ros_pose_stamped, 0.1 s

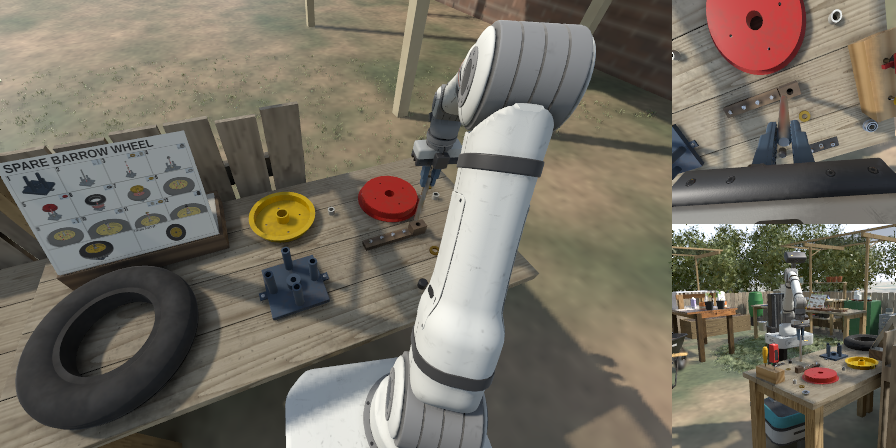R 581 -190 227, 1 -1 -100, -4 -100 1, 15. Base. Head -7 49. Camera 2 139 757, 65 -8 -75, -13 -99 0
pose: {position: {x: 0.5814, y: -0.1905, z: 0.2268}, orientation: {x: 1.000, y: -0.021, z: 0.003, w: 0.003}}
gripper: {position: 0.0154}
base: {forward: 0.0000, left: 0.0000, turn_left: 0.000}
head: {pan: -0.129, tilt: 0.854}

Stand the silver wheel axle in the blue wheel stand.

pose: {position: {x: 0.5628, y: -0.1418, z: 0.2503}, orientation: {x: 1.000, y: -0.021, z: 0.003, w: 0.003}}
gripper: {position: 0.0084}
